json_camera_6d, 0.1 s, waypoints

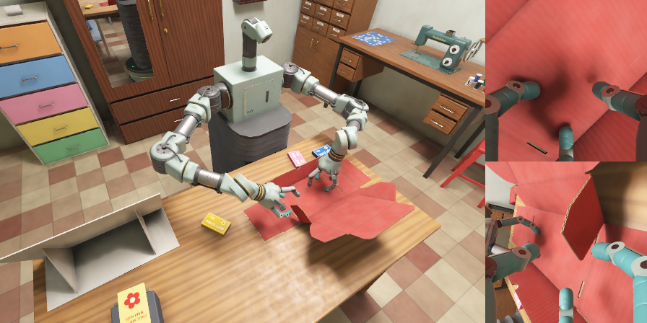R 174 148 970, 76 26 59, -61 60 52, 66, tips 0 -41 146, 36 20 147, -36 21 147. L 325 93 1108, -26 74 62, -91 3 -41, 66, tips 0 41 146, 35 -21 146, -35 -21 146. Base. Camera 876, 1 -70 -71
{"right": {"position": [0.174, 0.148, 0.970], "rotation": [0.219, 0.754, -0.619, -0.607, 0.603, 0.518], "gripper": 0.066, "thumb": [0.000, -0.041, 0.146], "index": [0.036, 0.020, 0.147], "middle": [-0.036, 0.021, 0.147]}, "left": {"position": [0.325, 0.093, 1.108], "rotation": [0.320, 0.674, -0.665, -0.912, 0.030, -0.408], "gripper": 0.066, "thumb": [0.000, 0.041, 0.146], "index": [0.035, -0.021, 0.146], "middle": [-0.035, -0.021, 0.146]}, "base": [0.000, 0.000, 0.000]}

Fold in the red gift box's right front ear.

{"right": {"position": [0.120, 0.159, 0.964], "rotation": [0.346, 0.616, -0.707, -0.534, 0.749, 0.392], "gripper": 0.067, "thumb": [0.000, -0.042, 0.147], "index": [0.036, 0.020, 0.146], "middle": [-0.035, 0.020, 0.147]}, "left": {"position": [0.326, 0.102, 1.119], "rotation": [0.319, 0.676, -0.664, -0.909, 0.022, -0.415], "gripper": 0.077, "thumb": [0.000, 0.042, 0.146], "index": [0.040, -0.028, 0.148], "middle": [-0.040, -0.030, 0.148]}, "base": [0.000, 0.000, -0.001]}
